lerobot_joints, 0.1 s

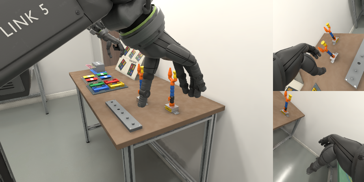R joints -61 70 88 122 87 -80 12, 360 -464 312, 0 0 -100, 100 0 0, 81, tips 13 -10 103, 18 89 104, 3 89 105, -11 90 102, -24 88 86. L joints 119 61 -115 120 79 -51 40, 506 189 272, 3 -3 -100, -91 41 -4, 38, tips 12 -14 104, 20 -65 105, 5 -65 105, -8 -34 55, -18 -33 50. Torso joints 757. Base. Camera 184 -703 439, 41 84 -37, 89 -45 -4
{"right_j1.pos": -61.1, "right_j2.pos": 69.9, "right_j3.pos": 87.8, "right_j4.pos": 122.1, "right_j5.pos": 87.3, "right_j6.pos": -80.2, "right_j7.pos": 12.1, "right_grip.pos": 100, "right_thumb_x.pos": 12.5, "right_thumb_y.pos": -10.3, "right_thumb_z.pos": 103.3, "right_index_x.pos": 17.8, "right_index_y.pos": 89.0, "right_index_z.pos": 104.3, "right_middle_x.pos": 3.3, "right_middle_y.pos": 89.5, "right_middle_z.pos": 105.3, "right_ring_x.pos": -10.5, "right_ring_y.pos": 89.9, "right_ring_z.pos": 102.2, "right_little_x.pos": -23.7, "right_little_y.pos": 87.8, "right_little_z.pos": 85.8, "left_j1.pos": 119.0, "left_j2.pos": 61.4, "left_j3.pos": -115.0, "left_j4.pos": 119.6, "left_j5.pos": 78.8, "left_j6.pos": -51.0, "left_j7.pos": 39.9, "left_grip.pos": 47, "left_thumb_x.pos": 12.5, "left_thumb_y.pos": -13.9, "left_thumb_z.pos": 104.2, "left_index_x.pos": 20.0, "left_index_y.pos": -64.6, "left_index_z.pos": 105.0, "left_middle_x.pos": 5.2, "left_middle_y.pos": -64.6, "left_middle_z.pos": 105.2, "left_ring_x.pos": -8.5, "left_ring_y.pos": -33.7, "left_ring_z.pos": 55.2, "left_little_x.pos": -18.1, "left_little_y.pos": -32.6, "left_little_z.pos": 50.4, "t1.pos": 756.8, "forward.pos": 0.0, "left.pos": 0.0, "turn_left.pos": 0.0}

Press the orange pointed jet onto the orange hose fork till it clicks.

{"done": true}
